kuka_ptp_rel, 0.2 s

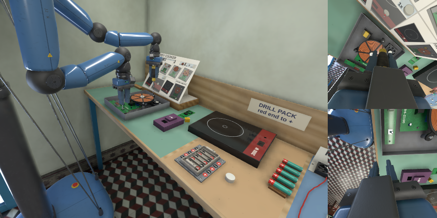R joints -16 -12 117 0 -105 -82, 349 -138 972, 0 0 -100, 99 15 0, 24. L joints -21 45 50 0 -94 50, 642 2 1042, 0 0 -100, 50 -87 0, 30. Torso joints 845. Base. Camera -3 -820 1295, 61 66 -43, 76 -65 7

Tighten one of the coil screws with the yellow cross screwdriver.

R: PTP_REL {A1 0.04, A2 0.04, A3 -0.06, A4 0.01, A5 0.00, A6 -0.03}
L: PTP_REL {A1 0.19, A2 0.49, A3 -0.98, A4 0.36, A5 0.33, A6 -26.33}
L: GRIP(0.2)
